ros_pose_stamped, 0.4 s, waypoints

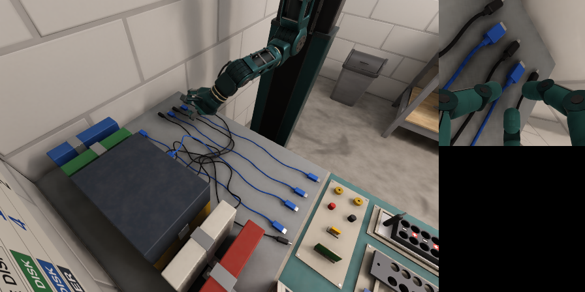R 335 -193 42, -11 -75 -65, -90 -20 38, 26, tips 0 -21 153, 18 11 153, -18 10 152. Base. Camera 779 236 542, -53 -36 -77, -59 81 3
pose: {position: {x: 0.3352, y: -0.1926, z: 0.0420}, orientation: {x: 0.754, y: -0.508, z: 0.181, w: 0.375}}
gripper: {position: 0.0257}
thumb: {thumb_x: 0.0000, thumb_y: -0.0213, thumb_z: 0.1526}
index: {index_x: 0.0184, index_y: 0.0106, index_z: 0.1528}
middle: {middle_x: -0.0181, middle_y: 0.0104, middle_z: 0.1524}
base: {forward: 0.0000, left: 0.0000, turn_left: 0.000}

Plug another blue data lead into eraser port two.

pose: {position: {x: 0.3287, y: -0.2415, z: 0.0177}, orientation: {x: 0.751, y: -0.513, z: 0.178, w: 0.376}}
gripper: {position: 0.0258}
thumb: {thumb_x: 0.0000, thumb_y: -0.0216, thumb_z: 0.1527}
index: {index_x: 0.0185, index_y: 0.0111, index_z: 0.1529}
middle: {middle_x: -0.0182, middle_y: 0.0109, middle_z: 0.1525}
base: {forward: -0.0002, left: 0.0000, turn_left: 0.000}
